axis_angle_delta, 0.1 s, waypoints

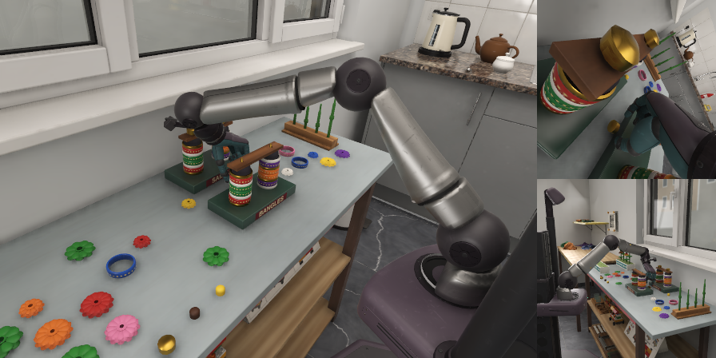R 583 215 52, -22 -14 -96, 53 -85 0, 26, tips 15 18 125, 15 75 125, 6 44 74, -10 40 66, -21 39 60. Base. Camera -120 596 536, 69 -49 -53, -54 -84 8

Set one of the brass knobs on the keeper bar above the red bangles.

position: 0.0 0.0 -1.4; rotation: -0.39 0.66 0.64 4.7; gripper: 2.6; thumb: 0.0 0.0 0.0; index: 0.0 0.1 0.0; middle: 0.0 0.0 0.0; ring: 0.0 0.0 -0.1; little: 0.0 0.0 0.0
base: -0.1 0.1 0.0
